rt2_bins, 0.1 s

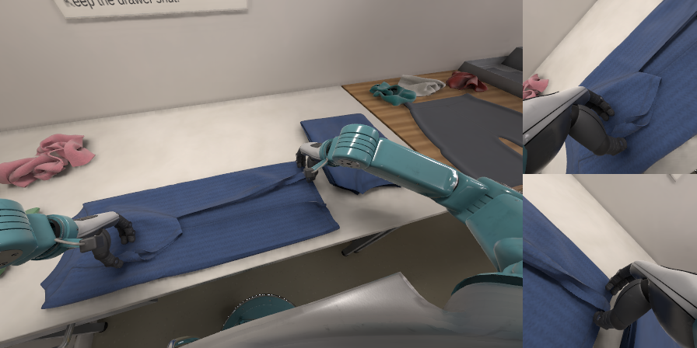R 470 -241 848, 0 0 -100, 100 0 0, 46, tips 15 16 124, 21 77 125, 4 78 125. L 361 258 853, -31 0 -95, -95 0 31, 47, tips 15 -16 124, 21 -77 126, 4 -78 125. Base. Head -15 52. Camera 174 -19 1275, 59 -16 -79, -26 -97 0

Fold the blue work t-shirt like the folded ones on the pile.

0 128 128 129 128 128 128 133 128 128 128 128 128 128 128 128 128 128 128 129 128 128 128 131 128 128 128 128 128 128 128 128 128 128 128 128 128 128
